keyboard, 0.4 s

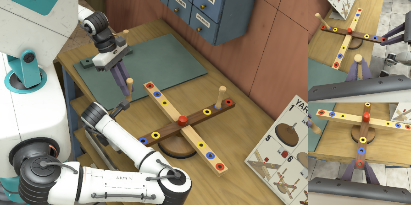R -4 1109 832, 39 89 25, 54 0 -84, 36. L -18 1026 1019, 42 87 -26, -54 1 -84, 14. Base. Camera 2002, 5 73 68, 100 -7 0

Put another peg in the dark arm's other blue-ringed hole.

R> x36 L> d29 r7 s78 e14 x14
